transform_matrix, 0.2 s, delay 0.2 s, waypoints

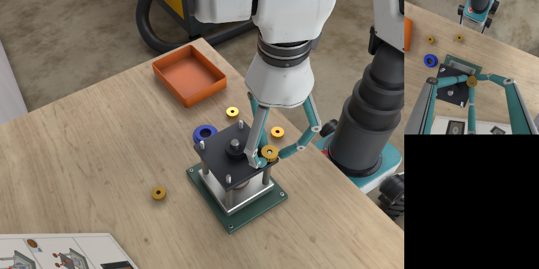R 524 134 128, 0 0 -100, 14 99 0, 26, tips 0 -18 199, 17 10 199, -17 10 199. Camera 750 373 594, -26 -56 -79, -86 51 -8
matrix: -0.990 0.143 -0.001 0.524 0.143 0.990 -0.001 0.134 0.001 -0.001 -1.000 0.128; gripper: 0.026; thumb: 0.000 -0.018 0.199; index: 0.017 0.010 0.199; middle: -0.017 0.010 0.199

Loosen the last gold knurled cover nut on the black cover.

matrix: -0.836 -0.549 -0.003 0.524 -0.549 0.836 0.001 0.135 0.002 0.002 -1.000 0.127; gripper: 0.009; thumb: 0.000 -0.008 0.196; index: 0.005 0.002 0.195; middle: -0.004 0.003 0.195
